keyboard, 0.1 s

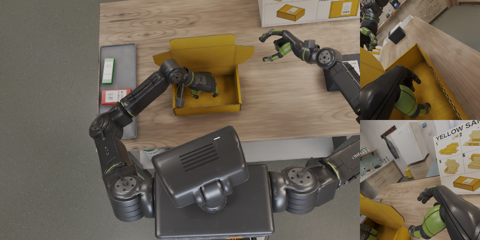R 180 1176 654, -86 50 -5, -5 1 100, 63, tips 15 8 124, 23 86 125, 6 87 125, -10 40 66, -22 39 59. L -33 1290 533, -1 100 1, -100 -1 -5, 34, tips 16 -13 125, 15 -80 126, 6 -43 74, -10 -40 66, -21 -39 59. Base. Camera 2179, -9 94 32, 100 10 0

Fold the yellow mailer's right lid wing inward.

R> a3 f4 w10 x13 thumb -1 -9 1 index 0 4 0 middle 0 3 1 ring 0 0 1 little 0 0 2 L> f3
